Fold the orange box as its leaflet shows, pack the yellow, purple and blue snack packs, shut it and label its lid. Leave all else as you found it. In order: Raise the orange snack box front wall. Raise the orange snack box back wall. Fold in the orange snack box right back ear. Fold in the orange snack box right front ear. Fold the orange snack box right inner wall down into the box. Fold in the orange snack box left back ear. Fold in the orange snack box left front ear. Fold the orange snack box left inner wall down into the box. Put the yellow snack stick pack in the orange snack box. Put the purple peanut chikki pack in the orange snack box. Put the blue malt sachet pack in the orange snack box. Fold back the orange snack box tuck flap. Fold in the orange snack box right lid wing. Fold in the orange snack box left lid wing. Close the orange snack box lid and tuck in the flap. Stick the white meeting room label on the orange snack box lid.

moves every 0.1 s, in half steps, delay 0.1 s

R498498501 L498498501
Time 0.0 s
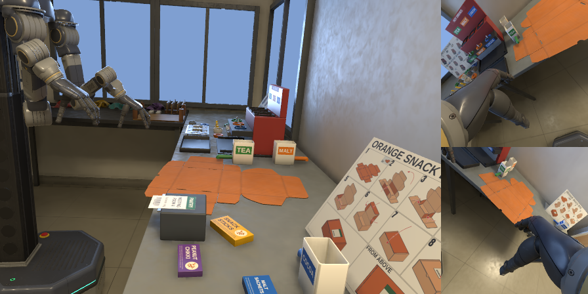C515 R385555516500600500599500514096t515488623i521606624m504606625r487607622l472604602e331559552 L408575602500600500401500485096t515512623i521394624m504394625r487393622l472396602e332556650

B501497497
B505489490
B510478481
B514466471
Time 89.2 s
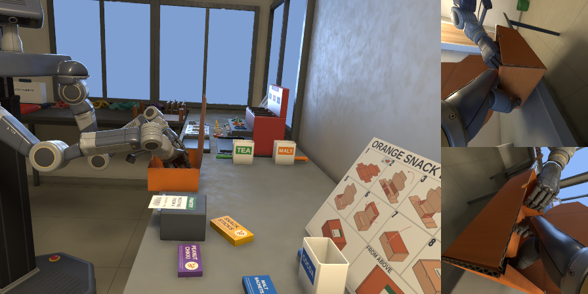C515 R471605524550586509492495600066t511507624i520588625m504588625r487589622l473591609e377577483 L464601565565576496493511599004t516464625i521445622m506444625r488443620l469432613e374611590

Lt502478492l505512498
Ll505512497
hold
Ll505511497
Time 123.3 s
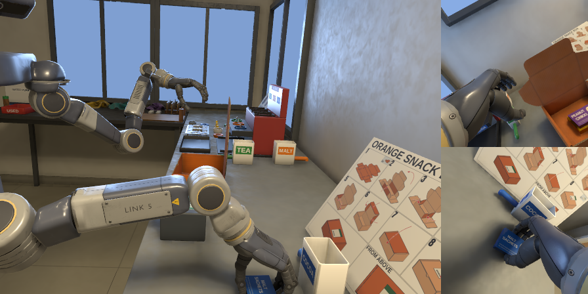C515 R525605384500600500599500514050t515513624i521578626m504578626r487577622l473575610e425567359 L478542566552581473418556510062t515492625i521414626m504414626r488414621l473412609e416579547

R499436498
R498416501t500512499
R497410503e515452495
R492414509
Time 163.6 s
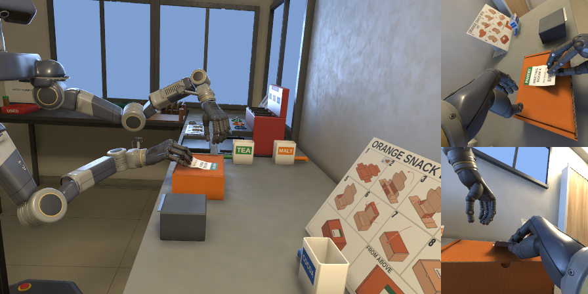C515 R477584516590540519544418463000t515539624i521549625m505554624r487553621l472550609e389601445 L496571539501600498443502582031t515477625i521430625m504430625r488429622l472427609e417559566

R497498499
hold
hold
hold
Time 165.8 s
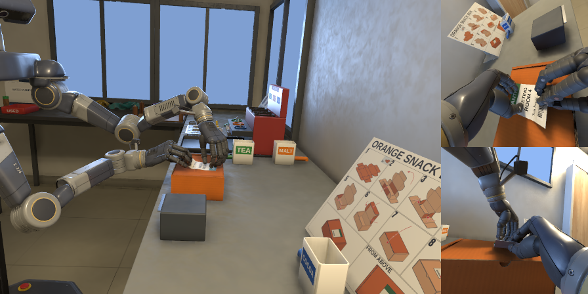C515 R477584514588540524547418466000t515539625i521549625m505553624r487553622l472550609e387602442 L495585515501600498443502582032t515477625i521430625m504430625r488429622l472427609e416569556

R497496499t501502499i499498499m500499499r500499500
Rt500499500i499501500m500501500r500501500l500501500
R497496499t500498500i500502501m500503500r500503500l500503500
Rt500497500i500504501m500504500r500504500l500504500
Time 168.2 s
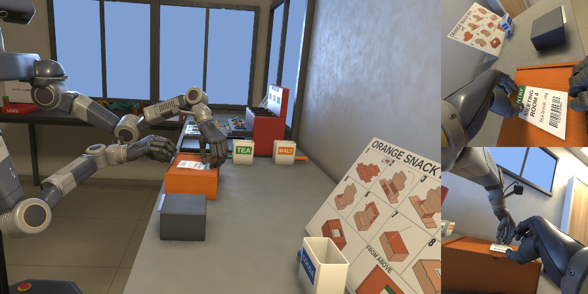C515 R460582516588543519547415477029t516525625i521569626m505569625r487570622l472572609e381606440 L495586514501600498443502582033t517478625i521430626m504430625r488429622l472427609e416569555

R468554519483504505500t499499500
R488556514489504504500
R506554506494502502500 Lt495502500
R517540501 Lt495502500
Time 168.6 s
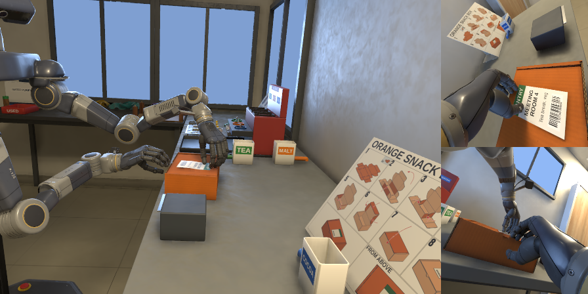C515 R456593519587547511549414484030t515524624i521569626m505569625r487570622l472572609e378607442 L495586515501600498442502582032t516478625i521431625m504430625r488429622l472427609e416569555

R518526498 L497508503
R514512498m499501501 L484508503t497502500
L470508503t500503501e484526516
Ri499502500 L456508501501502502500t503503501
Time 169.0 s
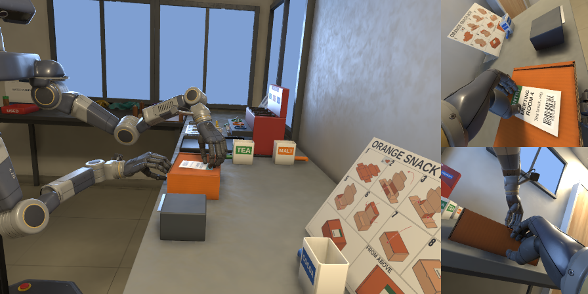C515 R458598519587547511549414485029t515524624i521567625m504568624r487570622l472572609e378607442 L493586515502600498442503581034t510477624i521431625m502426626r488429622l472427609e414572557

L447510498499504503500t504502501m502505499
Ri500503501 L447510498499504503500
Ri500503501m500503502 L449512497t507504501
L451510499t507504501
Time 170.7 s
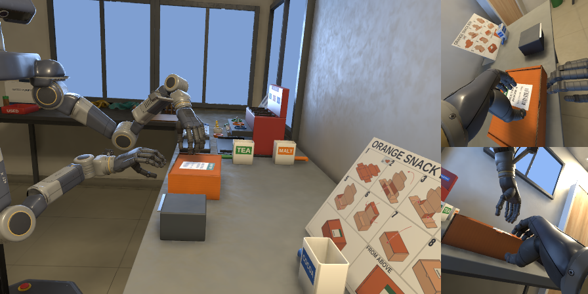C515 R451591512587548511549414485049t515516625i521579626m504580626r487578622l472580609e371610438 L474574523501600498445502583059t516491624i521417625m504417625r488417622l472415610e410578563

R496432415e427516481 L482442581e504466551
R495430413 L479442580e497456570
R495428413 L480442582e489446583
R497442430 L483454566e486452569
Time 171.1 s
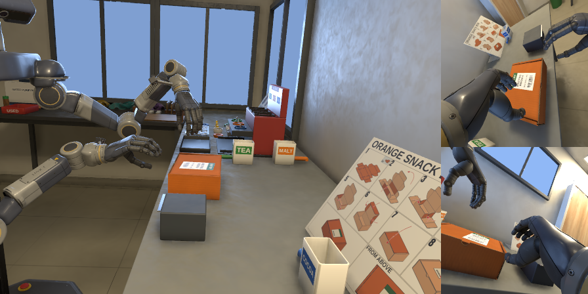C515 R451576493587548511550414485047t515516625i521578626m504578626r487578622l472580609e356613434 L470562541501600498445502583057t515489624i521417625m504417625r488417622l472415610e411570574

R497470465 L491478532e491476537
R499494490
L501500497
hold
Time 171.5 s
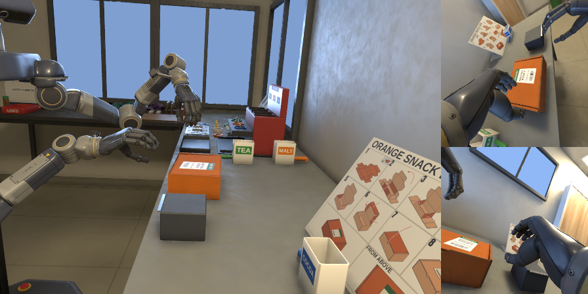C515 R450571487587548511549414485047t515516625i521578626m504578626r487578622l472580609e350614436 L469557548501600498445502583057t515489624i521417625m504417625r488417622l472415610e409564584

hold
hold
R498502501 L497498497
hold
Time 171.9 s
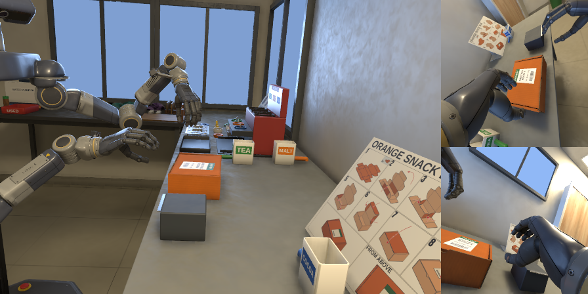C515 R450571487587548511549414485047t515516625i521578626m504578626r487578622l472580609e350614436 L469557548501600498445502583057t515489624i521417625m504417625r488417622l472415610e409564584

hold
hold
hold
hold
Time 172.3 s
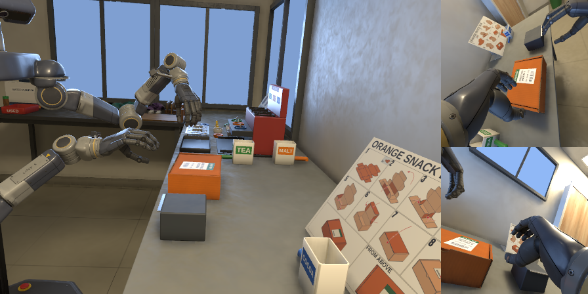C515 R450571487587548511549414485047t515516625i521578626m504578626r487578622l472580609e350614436 L469557547501600498445502583057t515489624i521417625m504417625r488417622l472415610e409564584

hold
hold
hold
hold
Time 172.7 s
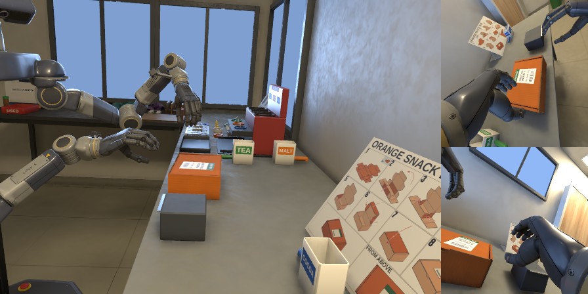C515 R450571487587548511549414485047t515516625i521578626m504578626r487578622l472580609e350614436 L469557547501600498445502583057t515489624i521417625m504417625r488417622l472415610e409564584

done
